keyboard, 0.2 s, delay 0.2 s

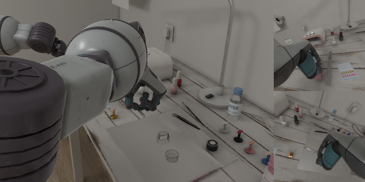R 7 432 738, -31 95 7, 92 28 28, 0, tips 24 46 133, 28 66 136, 9 56 79. L -181 463 1023, 26 96 -5, -66 14 -73, 0, tips 24 -46 133, 27 -68 136, 8 -56 79. Camera 524, 0 44 90, 100 -1 0

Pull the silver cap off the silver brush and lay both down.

R> d21 f5 s15 e8 l1 L> a5 f20 w28 k2 j2
